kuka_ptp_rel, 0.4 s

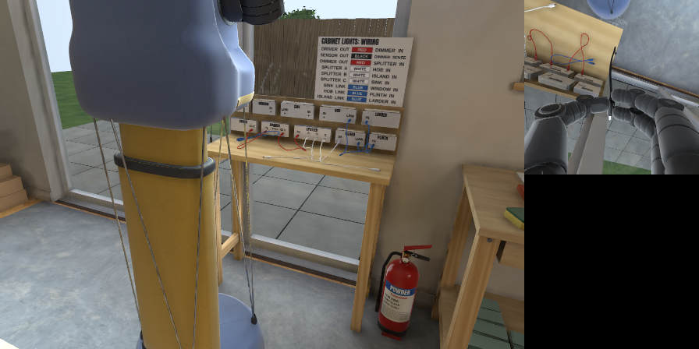R joints 121 -4 -105 99 -69 21 90, 642 258 1293, 12 1 -99, -22 97 -2, 2, tips 0 -14 159, 15 8 161, -15 12 161. Torso joints 882. Camera -963 -661 1377, 86 34 -37, 38 -93 1

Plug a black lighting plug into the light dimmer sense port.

PTP_REL {A1 0.54, A2 0.26, A3 0.47, A4 -0.02, A5 -0.44, A6 0.62, A7 -0.22}
GRIP(0.0)
